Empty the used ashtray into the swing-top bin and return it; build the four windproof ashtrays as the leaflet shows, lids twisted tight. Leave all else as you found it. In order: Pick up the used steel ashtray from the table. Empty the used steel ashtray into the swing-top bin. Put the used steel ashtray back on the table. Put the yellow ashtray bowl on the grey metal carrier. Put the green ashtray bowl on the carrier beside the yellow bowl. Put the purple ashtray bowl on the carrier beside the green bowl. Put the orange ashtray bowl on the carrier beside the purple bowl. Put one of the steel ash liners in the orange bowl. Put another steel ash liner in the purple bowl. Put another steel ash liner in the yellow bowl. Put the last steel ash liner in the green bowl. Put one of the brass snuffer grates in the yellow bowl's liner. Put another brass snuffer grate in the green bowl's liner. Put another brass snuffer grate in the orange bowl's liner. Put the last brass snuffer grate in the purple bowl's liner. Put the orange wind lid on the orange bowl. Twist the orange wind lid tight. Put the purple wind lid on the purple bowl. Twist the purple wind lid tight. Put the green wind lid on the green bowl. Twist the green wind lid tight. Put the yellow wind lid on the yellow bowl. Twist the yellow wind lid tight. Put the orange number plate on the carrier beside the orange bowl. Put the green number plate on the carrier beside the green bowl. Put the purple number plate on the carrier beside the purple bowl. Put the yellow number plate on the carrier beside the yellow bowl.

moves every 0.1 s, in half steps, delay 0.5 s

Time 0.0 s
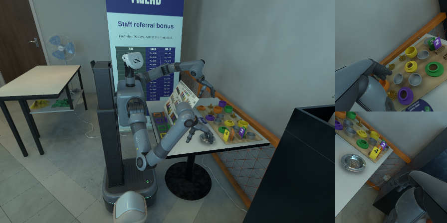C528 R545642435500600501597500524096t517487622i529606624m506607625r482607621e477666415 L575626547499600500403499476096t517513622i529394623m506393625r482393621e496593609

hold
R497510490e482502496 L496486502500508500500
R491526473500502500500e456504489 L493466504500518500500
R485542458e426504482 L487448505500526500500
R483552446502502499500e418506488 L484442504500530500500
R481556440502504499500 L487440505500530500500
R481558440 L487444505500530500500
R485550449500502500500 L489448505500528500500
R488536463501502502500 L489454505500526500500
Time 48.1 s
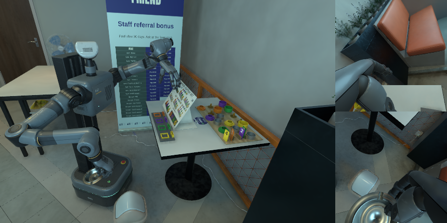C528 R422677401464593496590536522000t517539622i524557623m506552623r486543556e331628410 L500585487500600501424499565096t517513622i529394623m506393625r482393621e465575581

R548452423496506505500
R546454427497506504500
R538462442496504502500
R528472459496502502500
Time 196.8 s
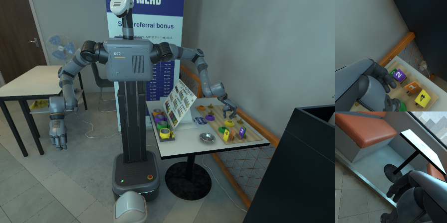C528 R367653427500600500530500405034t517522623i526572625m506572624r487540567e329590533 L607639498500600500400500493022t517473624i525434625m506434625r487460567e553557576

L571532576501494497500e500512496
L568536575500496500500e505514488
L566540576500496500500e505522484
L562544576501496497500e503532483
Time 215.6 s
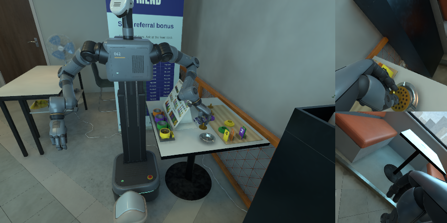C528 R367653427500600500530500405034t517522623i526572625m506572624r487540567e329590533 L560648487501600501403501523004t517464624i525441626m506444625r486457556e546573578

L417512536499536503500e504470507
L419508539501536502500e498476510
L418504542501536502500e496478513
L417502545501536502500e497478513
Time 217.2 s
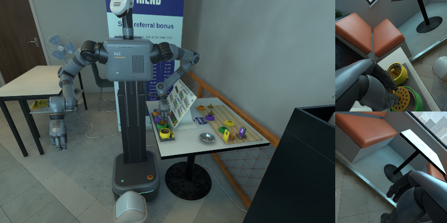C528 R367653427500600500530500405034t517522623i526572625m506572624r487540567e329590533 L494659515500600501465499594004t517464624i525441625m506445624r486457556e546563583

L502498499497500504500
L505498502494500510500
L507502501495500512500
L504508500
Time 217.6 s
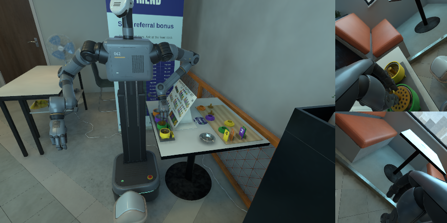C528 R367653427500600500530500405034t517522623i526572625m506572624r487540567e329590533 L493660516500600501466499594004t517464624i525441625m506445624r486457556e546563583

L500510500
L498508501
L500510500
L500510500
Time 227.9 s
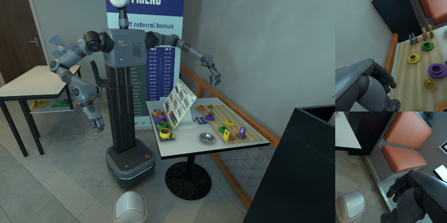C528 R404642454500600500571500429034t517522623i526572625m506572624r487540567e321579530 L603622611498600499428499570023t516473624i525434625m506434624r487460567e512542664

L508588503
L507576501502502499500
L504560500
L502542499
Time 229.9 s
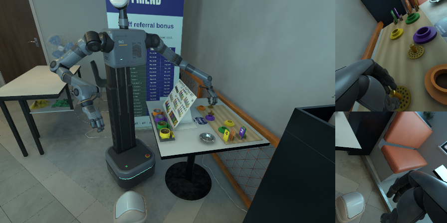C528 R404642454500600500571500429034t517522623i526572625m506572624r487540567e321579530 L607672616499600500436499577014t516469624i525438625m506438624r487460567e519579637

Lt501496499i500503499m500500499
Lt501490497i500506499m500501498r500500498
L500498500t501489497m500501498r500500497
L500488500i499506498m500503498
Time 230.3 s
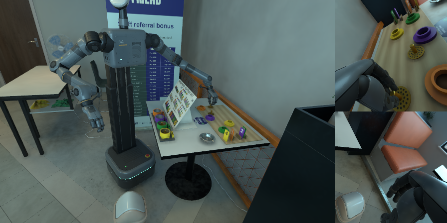C528 R404642454500600500571500429034t517522623i526572625m506572624r487540567e321579530 L608672616499600500436499577008t516467624i525441625m506444625r487460567e519579637

L498476496i499507498m500503499r500500497
L494470476501506497500r500500497e493480530
L489468452499512498500t502491498
L483462428500516500500r500500497
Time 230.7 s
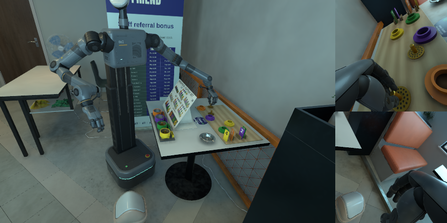C528 R404642453500600500571500429034t517522623i526572625m506572624r487540567e321579530 L608672616499600500436499577006t516466623i525442625m506446624r487460566e519579637

L479460414501520502500
L476458405500520500500
L478456401500520500500m500501500r500499497
L476458400500520500500
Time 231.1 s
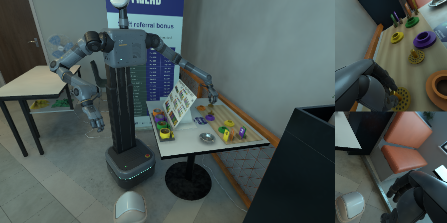C528 R404642454500600500571500429034t517522623i526572625m506572624r487540567e321578529 L607668614500600500437500578005t516465623i525442625m506447623r487460562e517577642

L475456398498520501500t502490497i499508497m500502499
L473458399498520501500t502492497m500502499r500499499
L473458399500518500500
L471458400500516500500r500499499e523490475
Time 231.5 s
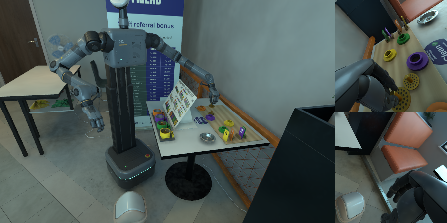C528 R404642453500600500571500429034t517522623i526572625m506572624r487540567e321578530 L602659593499600500450499586005t516465624i525442625m506447623r487460559e518573645

L471456400500516500500t502491498m500501500e522496468
L470456403500516500500e522500464
L468458402498516501500
L466458403498516501500
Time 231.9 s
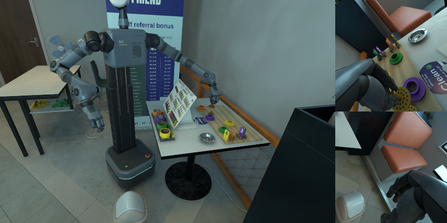C528 R404642453500600500571500429034t517522623i526572625m506572624r487540567e321578530 L597650571499600500463499593005t516465623i524442625m506447624r487458557e521571642

L464458404498514501500
L462458405500514500500
L458458405500514500500
L453458407500512500500
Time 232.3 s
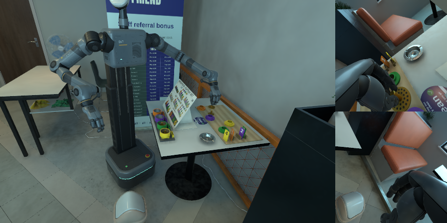C528 R404642453500600500571500429034t517522623i526572625m506572624r487540567e321578530 L590640550499600501475499597005t516466624i524442625m506447624r486457556e526570635

L447460410500510500500
L441462416500510500500
L432464420498508501500
L421468433498506501500
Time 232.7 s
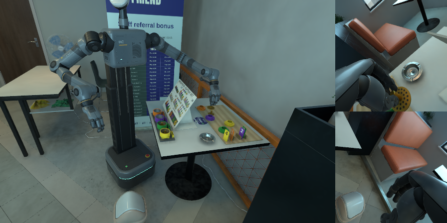C528 R404642454500600500571500429034t517522623i526572625m506572624r487540567e321579530 L582631529499600501485499599005t516466624i524442625m506447624r486457556e529571625

L410476447500506500500
L400488472
L393500497
L395512523t503490497i499508497
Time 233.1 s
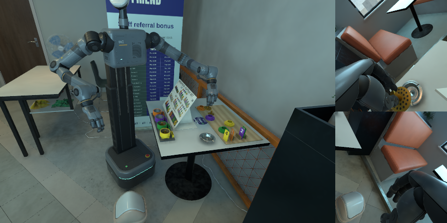C528 R404642453500600500571500429034t517522623i526572625m506572624r487540567e321579530 L570623509499600501493499600005t516466624i524442625m506447624r486457556e532572614

L401520539500498500500t503488496i499509497
L408528554t503487496i499510497m500502499
L412534561498498501500
L417538567
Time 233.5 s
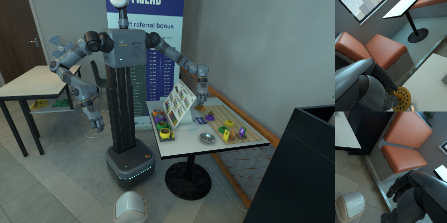C528 R404642453500600500571500429034t517522623i526572625m506572624r487540567e321579530 L550619500499600501496499600005t516466624i524442625m506447624r486457556e531575610

L421540570501498502500
L425540572
L430542574
L434544577
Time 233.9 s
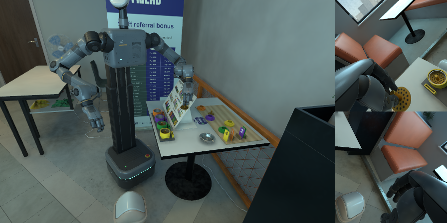C528 R404642453500600500571500429034t517522623i526572625m506572624r487540567e321578530 L529624509499600501495499600004t516465623i525442625m506447624r486457556e526580621

L434546577t503490497i499510496m500501500
L435548578t502492498i499508497m500499500
L437550579
L439552578
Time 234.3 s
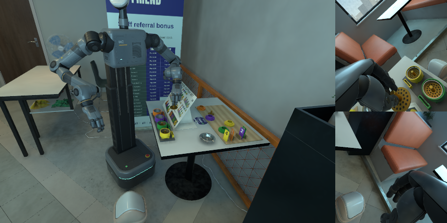C528 R404642453500600500571500429034t517522623i526572625m506572624r487540567e321578529 L514631523499600500494500600004t516465623i524442625m506447624r486457556e516582636

L441552578
L447554572502502499500
L454552564
L466546549
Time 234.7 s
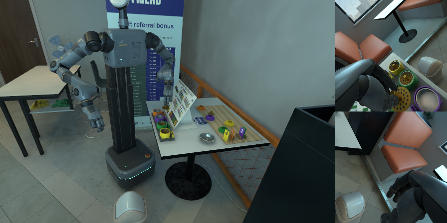C528 R404642453500600500571500429034t517522623i526572625m506572624r487540567e321578530 L497642542499600500494500600005t516465624i524442625m506446624r486457556e504581652

L478536532500502500500
L490520516
L498508505
hold
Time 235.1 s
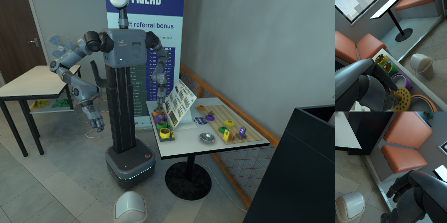C528 R404642454500600500571500429034t517522623i526572625m506572624r487540567e321578529 L485653558499600501495499600005t516465624i524442625m506446624r486457556e489576665

hold
L502498499501500502500
L504498500499500507500
L508498498497500511500
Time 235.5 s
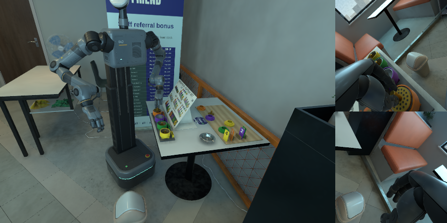C528 R404642454500600500571500429034t517522623i526572625m506572624r487540567e321578530 L481659564499600500496499600005t516465624i524442625m506446624r486457556e482574668

L508502498497500508500
L504506500
L500510500
L498510501
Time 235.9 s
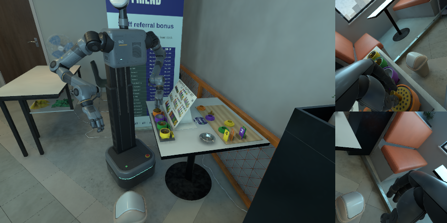C528 R404642453500600500571500429034t517522623i526572625m506572624r487540567e321579530 L481660564499600501496499600005t516465624i524442625m506446624r486457556e482574668

L498510501
L500510500
L502510499
L500510500
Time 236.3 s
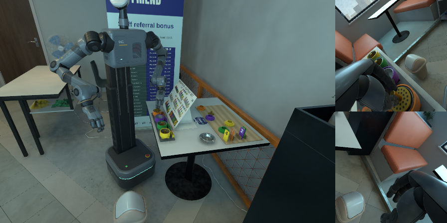C528 R404642453500600500571500429034t517522623i526572625m506572624r487540567e321579530 L482660564493600499496500600005t516465624i524442625m506446624r486457556e487573668

L500510500
L500510500
L500510500
L500510500
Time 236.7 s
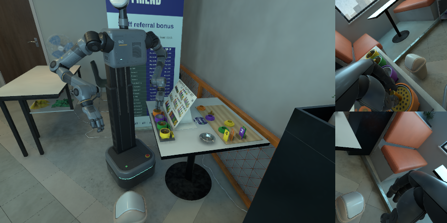C528 R404642453500600500571500429034t517522623i526572625m506572624r487540567e321579530 L482663564493600499496500600005t516465624i524442625m506446624r486457556e486574667

L500510500
L500510500
hold
hold
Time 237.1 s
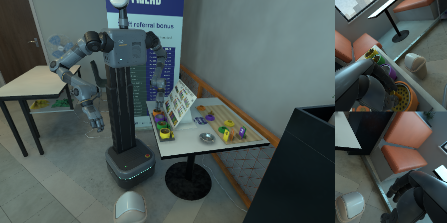C528 R404642453500600500571500429034t517522623i526572625m506572624r487540567e321578530 L482665564493600499496500600005t516465624i524442625m506446624r486457556e486575666

hold
Lt501496499i500504499
Lt500501500i500501500
L498498501i500499500m500499500
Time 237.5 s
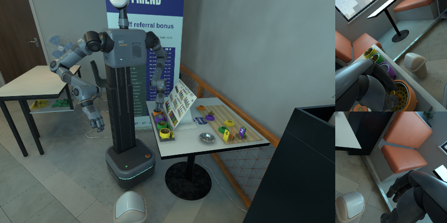C528 R404642453500600500571500429034t517522623i526572625m506572624r487540567e321578530 L482667564493600499496500600005t516465624i524442625m506446624r486457556e485577666

L498494501t500502500i500498500m500498500
L500480500t500502500i500498500m500497500
L504466498t500499500i500501500m500499500
L520462485t500504500i500495500m500493501r500501503
L536462470t501505500i501493500m500491501r500502506
L554454457m500491501r500502508
L566444448501500497500m500495500
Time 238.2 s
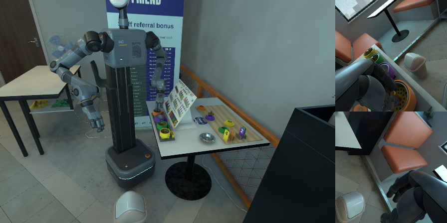C528 R404642453500600500571500429034t517522623i526572625m506572624r487540567e321579530 L482667564493600499496500600008t516468624i525440625m506445624r486457556e485576666

L569436447i500499500r500500505e581478465
L570434448
L569430451500498500500i500501499
L568428452
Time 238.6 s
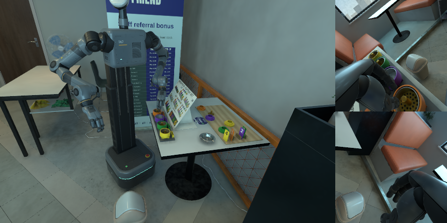C528 R404642454500600500571500429034t517522623i526572625m506572624r487540567e321579530 L485660562493600499496500600013t516469624i525438625m506441624r487458557e491574666

L567426455500498500500
L567422459499498498500
L565418464499496498500
L564418472500496500500
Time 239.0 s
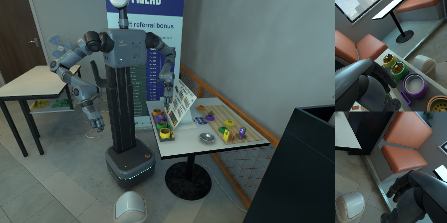C528 R404642453500600500571500429034t517522623i526572625m506572624r487540567e321579530 L499648551495600500496500600023t517473624i525433625m506434625r487460565e507569658

L564416481500494500500
L567416490499494498500
L570418505501492497500
L571426520502490499500
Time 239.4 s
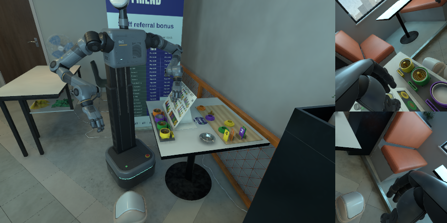C528 R404642453500600500571500429034t517522623i526572625m506572624r487540567e321579530 L516630540495600500494500600023t517473624i525434624m506434625r487459566e520560651

L561450532500490500500
L550472537500492500500e481414507
L544484538500494500500e481476519
L553496547500494500500e478538536
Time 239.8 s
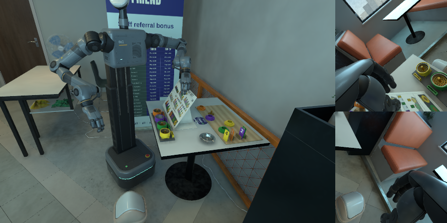C528 R404642453500600500571500429034t517522623i526572625m506572624r487540567e321579530 L528614535495600499491500600023t517473624i525434624m506434625r487459566e527546648

L569512564501492497500
L575530572501492497500
L574544570502492499500
L572552562502494499500
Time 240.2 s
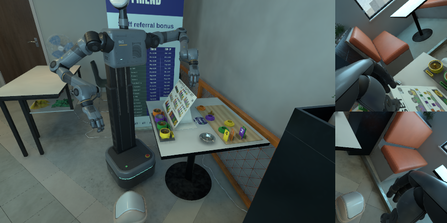C528 R404642453500600500571500429034t517522623i526572625m506572624r487540567e321579530 L544600541496600499483500599023t517473624i525434624m506434625r487459566e525525649

L571560556502496499500e500518500
L570566549502496499500
L569572548
L568576544499496498500
